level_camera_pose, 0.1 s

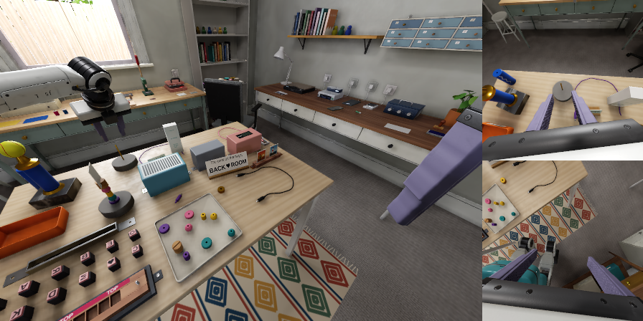R 259 163 105, 0 100 0, 99 0 -11, 128. L -471 291 527, -42 83 37, 66 0 75, 46. Base. Head 6 38. Camera 473, 0 62 79, 100 0 0
R565541276500600500599500489128 L382573382458583537566500575046 B500500500 E500500

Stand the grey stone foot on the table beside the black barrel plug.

L377580385455581537564501577046
